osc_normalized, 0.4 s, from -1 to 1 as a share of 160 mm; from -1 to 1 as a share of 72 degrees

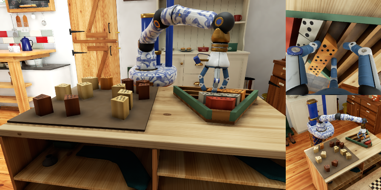R 580 348 78, 5 -6 -100, -99 10 -6, 62, tips 0 -44 145, 30 20 147, -30 20 148. Base. Camera 1318 192 285, -94 -16 -30, -17 99 -2

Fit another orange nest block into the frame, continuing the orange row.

[-0.030, -0.075, 0.187, 0.004, -0.006, -0.095, 0.15, 0.000, 0.000, 0.000, 0.007, 0.002, 0.001, 0.000, 0.000, 0.000, 0.000, 0.000, 0.000]
